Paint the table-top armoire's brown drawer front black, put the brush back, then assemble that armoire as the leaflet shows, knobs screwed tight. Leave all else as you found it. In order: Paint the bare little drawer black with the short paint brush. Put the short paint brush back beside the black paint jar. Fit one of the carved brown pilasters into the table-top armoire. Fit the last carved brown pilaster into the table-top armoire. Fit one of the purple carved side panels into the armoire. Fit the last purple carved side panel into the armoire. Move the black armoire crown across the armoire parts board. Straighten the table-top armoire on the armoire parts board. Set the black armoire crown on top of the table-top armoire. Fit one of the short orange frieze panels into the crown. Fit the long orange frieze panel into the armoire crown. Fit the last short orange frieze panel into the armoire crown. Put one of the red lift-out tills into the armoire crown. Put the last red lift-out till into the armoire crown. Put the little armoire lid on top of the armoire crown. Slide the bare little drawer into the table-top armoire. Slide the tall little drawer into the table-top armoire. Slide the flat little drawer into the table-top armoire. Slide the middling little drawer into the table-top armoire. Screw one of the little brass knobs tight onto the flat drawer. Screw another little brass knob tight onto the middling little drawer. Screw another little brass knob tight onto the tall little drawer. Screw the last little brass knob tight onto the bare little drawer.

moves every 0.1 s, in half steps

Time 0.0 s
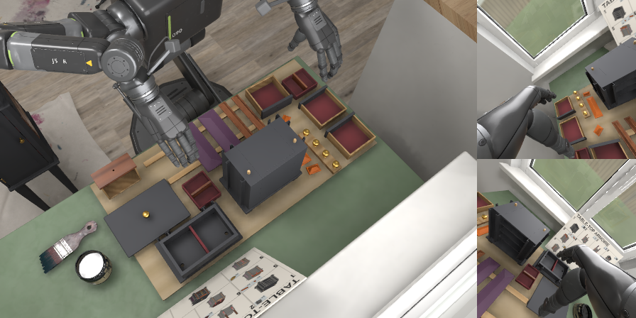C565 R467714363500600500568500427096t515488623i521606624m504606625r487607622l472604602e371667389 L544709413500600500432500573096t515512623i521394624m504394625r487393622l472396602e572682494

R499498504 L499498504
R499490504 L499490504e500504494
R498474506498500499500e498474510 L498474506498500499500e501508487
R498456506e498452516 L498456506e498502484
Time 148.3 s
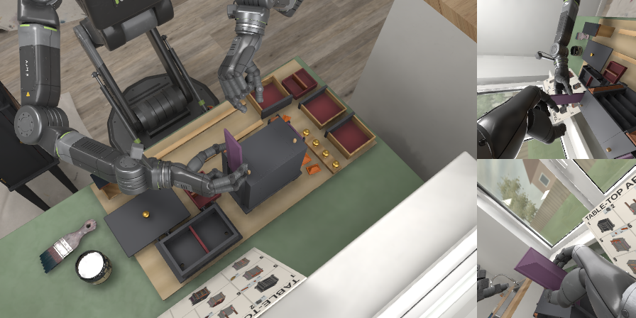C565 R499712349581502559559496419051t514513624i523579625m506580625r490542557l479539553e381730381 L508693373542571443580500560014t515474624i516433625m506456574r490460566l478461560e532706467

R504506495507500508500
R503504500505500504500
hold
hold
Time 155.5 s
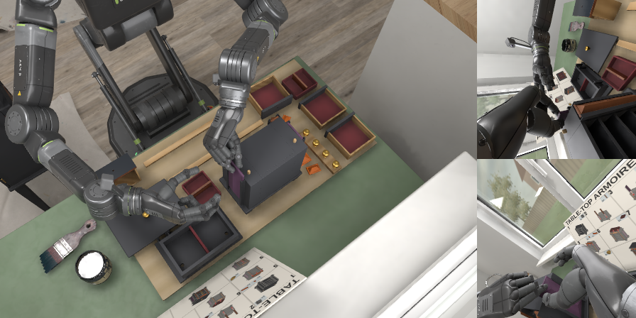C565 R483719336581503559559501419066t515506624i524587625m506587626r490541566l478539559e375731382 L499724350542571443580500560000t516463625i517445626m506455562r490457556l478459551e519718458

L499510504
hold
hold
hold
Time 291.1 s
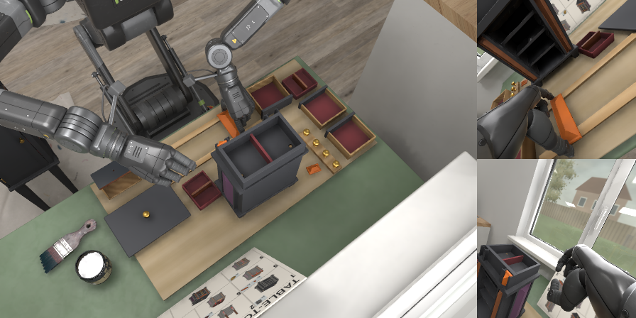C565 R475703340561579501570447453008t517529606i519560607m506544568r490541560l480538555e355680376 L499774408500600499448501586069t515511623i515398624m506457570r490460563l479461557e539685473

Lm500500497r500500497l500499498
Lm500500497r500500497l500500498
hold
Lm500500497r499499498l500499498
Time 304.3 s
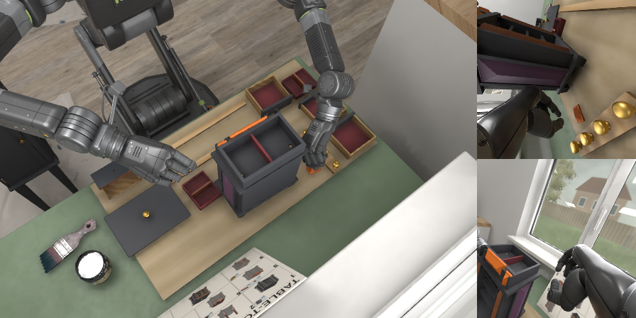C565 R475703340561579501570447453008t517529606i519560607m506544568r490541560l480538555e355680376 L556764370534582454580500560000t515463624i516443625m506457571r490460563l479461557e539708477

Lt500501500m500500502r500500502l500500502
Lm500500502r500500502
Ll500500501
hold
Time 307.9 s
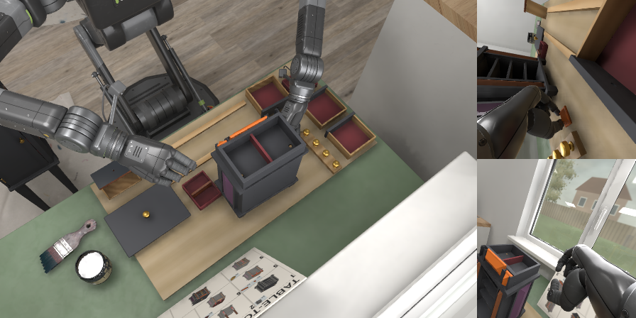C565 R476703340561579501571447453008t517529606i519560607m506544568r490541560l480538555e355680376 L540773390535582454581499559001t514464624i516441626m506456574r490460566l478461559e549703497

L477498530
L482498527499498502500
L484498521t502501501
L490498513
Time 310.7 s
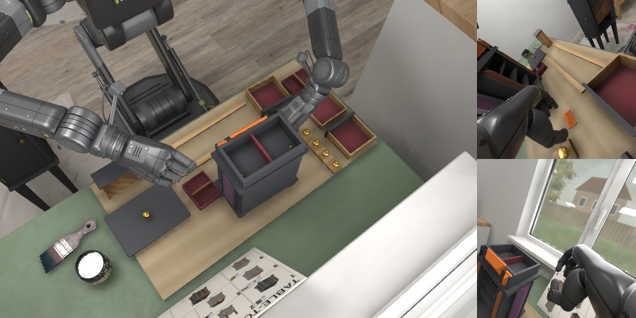C565 R476703340561579501570447453008t517529606i519560607m506544568r490541560l480538555e355680376 L536766398505599490589500546031t515485624i515421626m506456574r490460566l478461559e545700484

Lt500523500i500476499
Lt501521499i501482498
Lt501514498i501489498
hold
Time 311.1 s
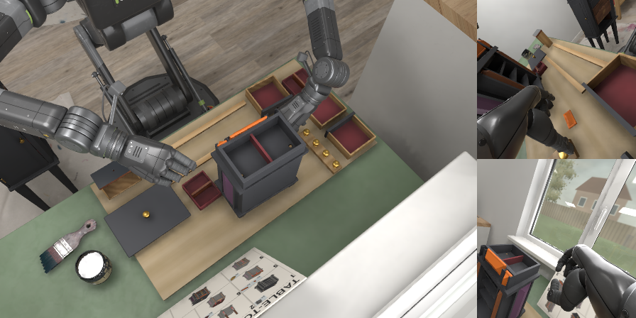C565 R476703340561579501570447453008t517529606i519560607m506544568r490541560l480538555e355680376 L536766398505599490589500546068t515510624i515397625m506456574r490460566l478461559e545700484

Lt500503499
Li500498499
hold
Ri500501501
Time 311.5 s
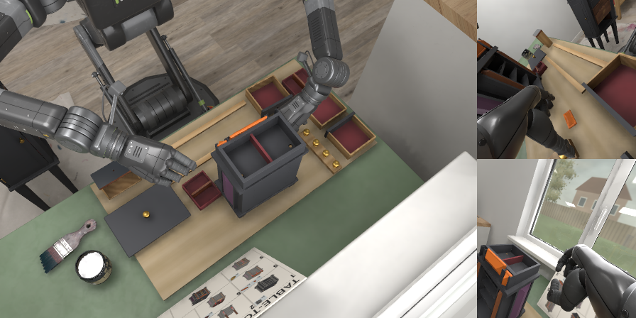C565 R476703340561579501571447453008t517529606i519560607m506544568r490541560l480538555e355680376 L536766398505599490589500546070t516512623i515398625m506456574r490460566l478461559e545700484

Rt501496506i499507509m500499507
Rt501486515i500524518m499506532r500500501l500500501
Rt500468518i501538516m499531551r500500502l500500502
Rt497465512i506537507m500556548
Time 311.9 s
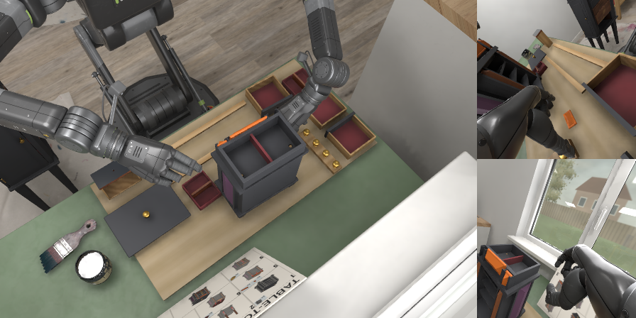C565 R476703340561579501571447453036t518515620i518584625m505548599r490541561l479538556e355680376 L536766398505599490589500546070t516512623i515398625m506456574r490460566l478461559e545700484

Rt498475503i503519500r500500502l500501504
Rt498487498i504506498m501530506r500500502
Ri502502500m501516500r500500502
Rr500500502
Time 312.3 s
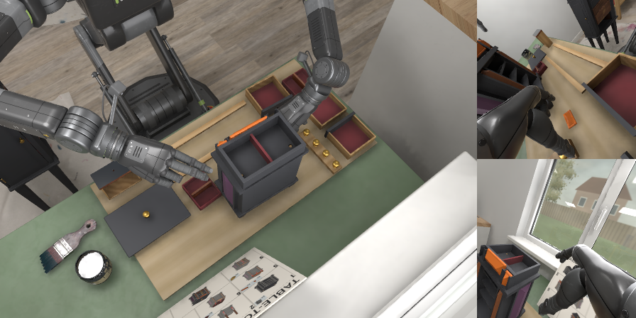C565 R476703340561579501571447453096t516489623i523602626m506600626r490541564l479539559e355680376 L536766398505599490589500546070t516512623i515398625m506456574r490460566l478461559e545700484

hold
Rt500499500
Rr500499501
hold
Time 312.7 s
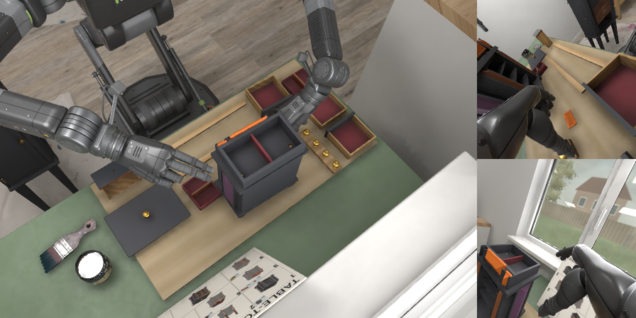C565 R476703340561579501571447453096t515488623i524606624m507606626r490541565l479539560e355680376 L536766398505599490589500546070t516512623i515398625m506456574r490460566l478461559e545700484

Rt500505501i500497501m500499499r500499501 Lt500495501i500501500
R508496516501500506500t500512501i500489501m500494499 L500500503t500489501i500506500
R520492533501500516500t500516501i500484501m500489500 L500504503t500485501i500510500
R533490550503502530500t500514500i500487500m500487500 L500508503t500487497
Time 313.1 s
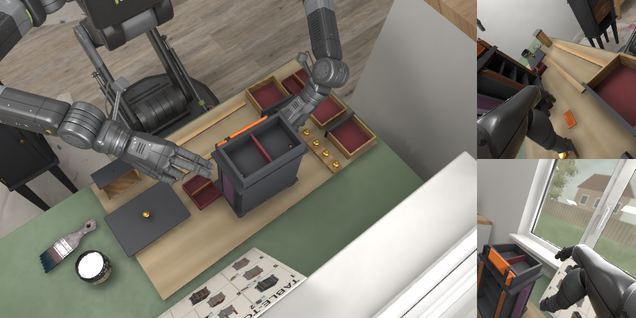C565 R477702343557582502573451453084t515498624i524595626m506600625r490540566l479539560e357677376 L536766398505599490589500546056t516502624i515406626m506456574r490460566l478461559e545700484

R537492558501506541500t500513500i500489500m500487500e562428501 L500508503t499488491i499509492
R541498566501516546500t500514500i500488500m500488500 L500504503t500487483i500512484
R544502574496528545500t500514500i500487500m500488500 Li501511483
R546510578493538535500t500512500i500488500m500488500 Lt500496491i500503492
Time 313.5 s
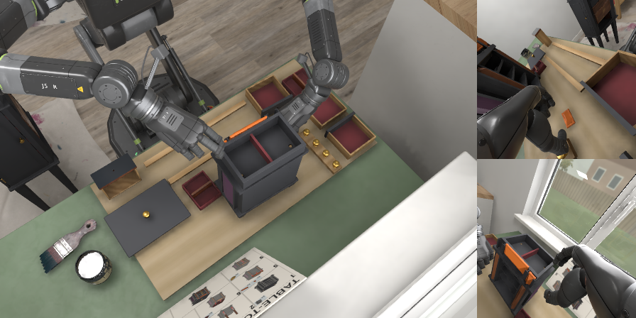C565 R485703355529596498579475444052t515515624i524580625m506585625r490540566l479539560e372662377 L536768398505599490589500546032t516486610i515421611m506456574r490460566l478461559e544701484

R550510583489546524500t500510500i500488500m500488500e611428532 Lt500498498i500501498
R552510574486546512500t500508500i500495500m500488500e613442536 Lt500497500i500502500m500500499r500500499
R549504557485540504500t500501500i500495500m500493500e605460537 Lt500498499i501503498m500501500r500500501
R538508536488528499500t500502500i500497500m500495500e581480529 Lt500498499i500501500m500500499r500500499
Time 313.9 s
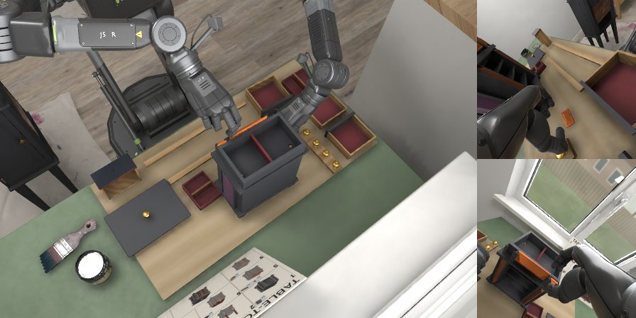C565 R495705369516597483561477424030t515525624i524570625m506570625r490540566l479539560e394650384 L537768398505599490589500546028t516483608i516423609m506456574r490460566l478461559e545701484

R527514518493518500500t499500500i500498500m500499500 Lt500497499i500502500m500500497r500500497l501500498
R511512506497510498500t500499500 Lt500502500i500500499m500500501r500499500l501500500
Rt500499500i500499500m500499500 Lt500501500m500500501r500500501
R497500500500500500500t500504499i499497499m500497499r500500499l500500499
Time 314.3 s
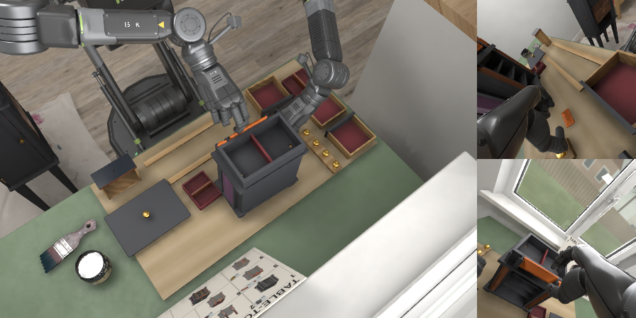C565 R499708371515596478553473420030t515524624i524568625m506569625r490540566l479539560e402649386 L537768398504599490589500546028t516483607i516424608m506457574r490460565l479461559e545701484

R497498500t500503500i500499500m500498500r499500500l500499500
Rt500504500i500498500m500499500r500500499l500500499
Rt500498501i500501501r500500501l500500501
Rt500499500i500501500 L497498500
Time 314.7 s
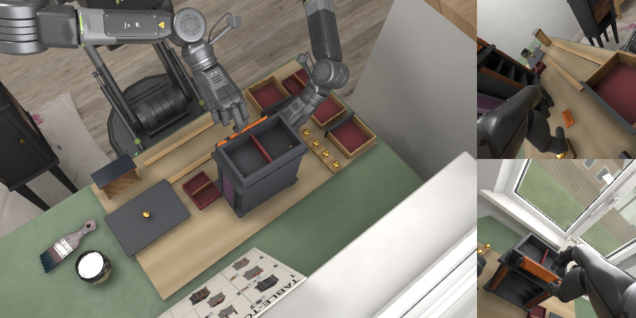C565 R499708371514597478554474420024t515527624i524566625m506567625r490540565l479539559e402649386 L537768398505599490589500546028t516483607i516423608m506456574r490460566l479461559e545701484

Rt500499500
hold
hold
hold
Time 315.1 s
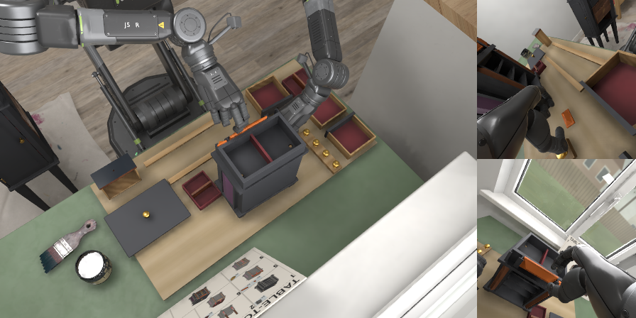C565 R499708371514597478554474420026t515526624i524567625m506567625r490540566l478539560e402649386 L536768398505599490589500546028t516483607i516423608m506456574r490460566l479461559e545701484

hold
R496498499 L497498500
R494498498
hold
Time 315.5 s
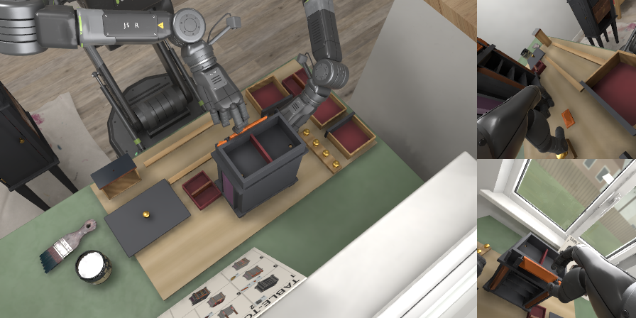C565 R499708371514597478554474420026t515526624i524567625m506567625r490540566l478539560e402649386 L536768398505599490589500546028t516483607i516423608m506456574r490460566l479461559e545701484

L497498500
hold
hold
R497510500
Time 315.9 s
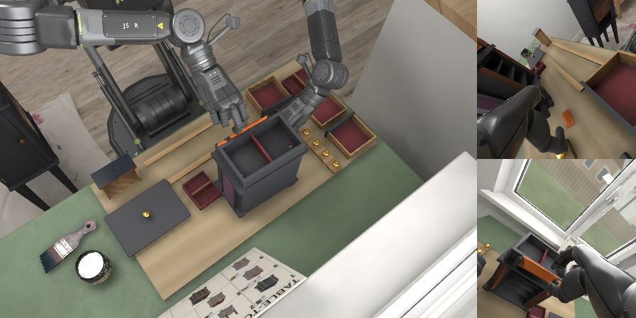C565 R498708371514597478554474420026t515526624i524567625m506567625r490540566l478539560e402649386 L536768398505599490589500546028t516483607i516423608m506456574r490460566l479461559e545701484

R497518500
R497520500
R497512500
R497508500
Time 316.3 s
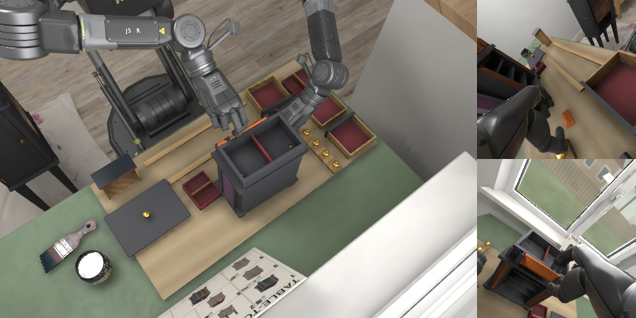C565 R498712371514597478554474420026t515526624i524567625m506567625r490540566l478539560e402651385 L536768398505599490589500546028t516483607i516423608m506456574r490460566l479461559e545701484

R497508500
R499508502
R499506502
R499504502
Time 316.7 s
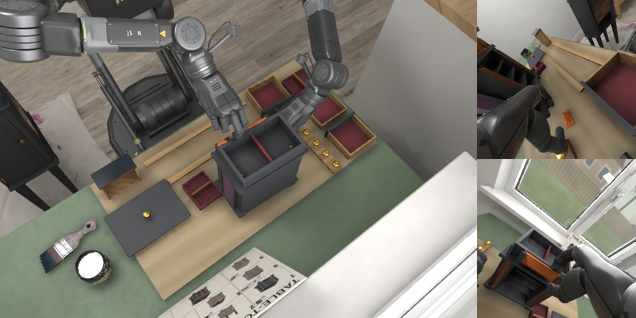C565 R498713371515596478554474420026t515526624i524567625m506567625r490540566l478539560e403652385 L536768398505599490589500546028t516483607i516423608m506456574r490460566l479461559e545701484

hold
hold
R497482500 L496516502500498500500
R495464496503498500500e488484506 L495534504
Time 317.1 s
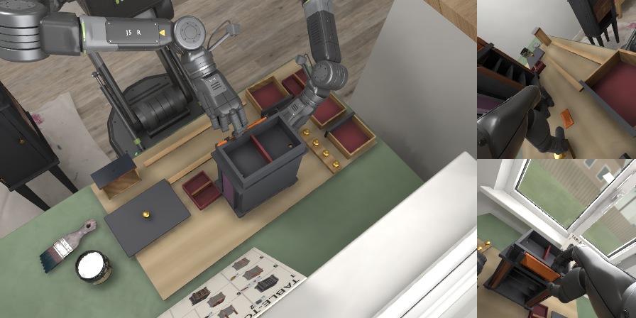C565 R498711370515597478554474420026t515526624i524567625m506567625r490540566l478539560e402652385 L536771398504599491588500547028t516483607i516423608m506456574r490460566l479461559e544702484

R488462483508490496500 L496538505500498500500
R475474466515480494500 L499530502
R457484437519468484500 L497526500
R440488414521458476500 L497524498e493508490
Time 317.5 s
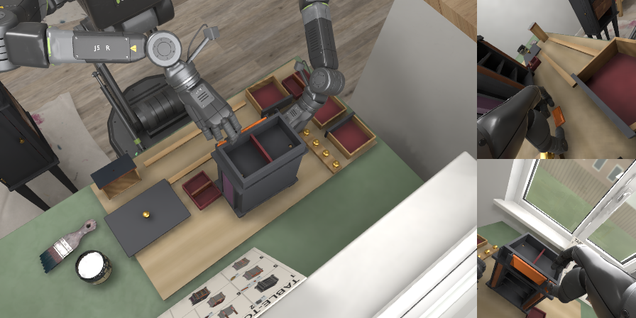C565 R493707362524597492565478428026t515526624i524567625m506567625r490540566l478539560e389654381 L536777399504599490588501547028t516483607i516423608m506456574r490460566l479461559e543706484

R426490406512456464500 Le495502494
R422488411503460457500 L499502502
R432488428493468457500
R448488443489476462500 Li500498501
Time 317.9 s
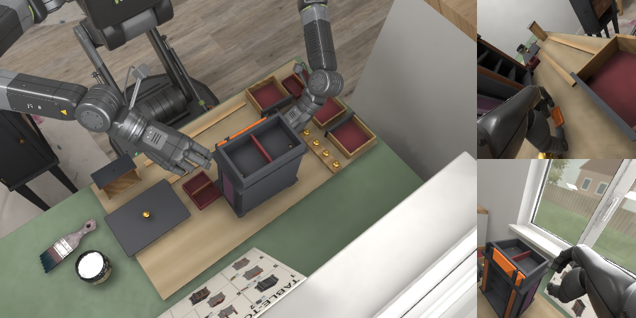C565 R479704345551586503573458447026t515526624i524567625m506567625r490540566l478539560e363670376 L536778398505599490588500547028t516483607i516424607m506456574r490460566l479461559e543706483

R465488461489484472500
R475490471492492481500
R487492488494496491500
R495496496
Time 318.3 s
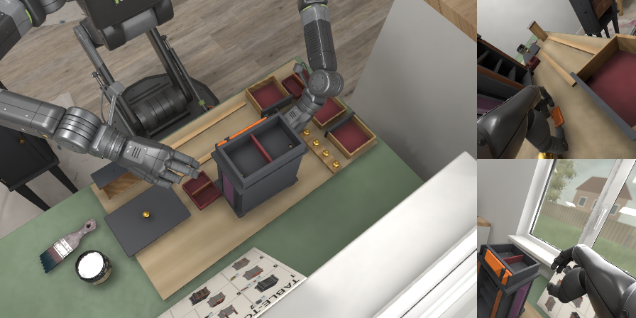C565 R475703340561579502571447453026t515526624i524567625m506567625r490540566l478539560e355679376 L536778398505599490588501547028t516483607i516424607m506456574r490460566l479461559e543706483

Li499497501
hold
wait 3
R502498504 Li499497502
hold
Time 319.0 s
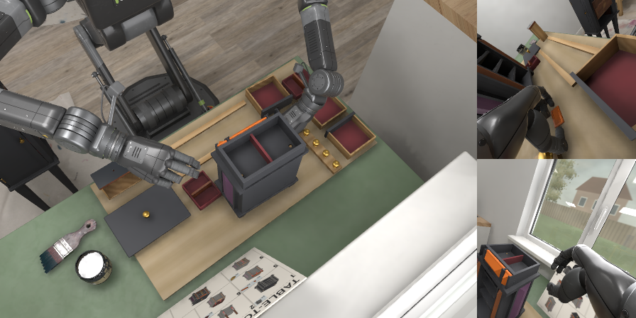C565 R475703340561580502571447453026t515526624i524567625m506567625r490540566l478539560e355679376 L536778398504599490588501547028t516483607i516424607m506456574r490460566l479461559e543706483

Li499496502
hold
hold
Lt501494500i501504501
Li501505500
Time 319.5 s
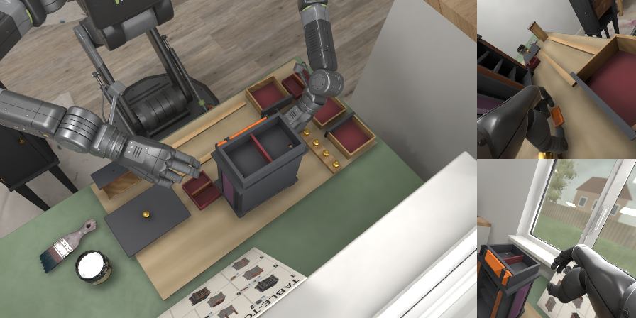C565 R475703340561580502571447453026t515526624i524567625m506567625r490540566l478539560e355679376 L536778398504599490588501547025t516481607i516425608m506456574r490460566l479461559e543706483

hold
Li500505500
R501496506 Li500505500
hold
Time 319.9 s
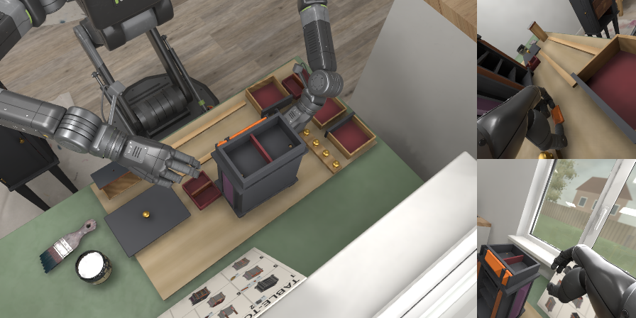C565 R475703340561580502571447453026t515526624i524567625m506567625r490540566l478539560e355679376 L535778398504599490588501547020t517477607i517429607m506456574r490460566l479461559e543706483

Lt499503500i500501500
Lt500500499i501502499m500500499r500500499l500500499
Lt500499499i501503499m500500497r500500497l500500497
Lt500497499i500505499
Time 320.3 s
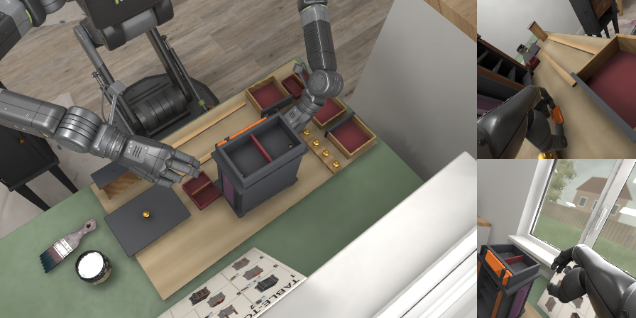C565 R475703340561580502571447453026t515526624i524567625m506567625r490540566l478539560e355679376 L536778398504599490588501547020t516478606i517430607m506456572r490460564l479460557e543706483

R500498503 Li500504500m500500497r500500497
Lt500497500m500500497r500500497l500500498
L502502504i500504499m500500497l500500498
Li501505499m500500497r500500497l500499498
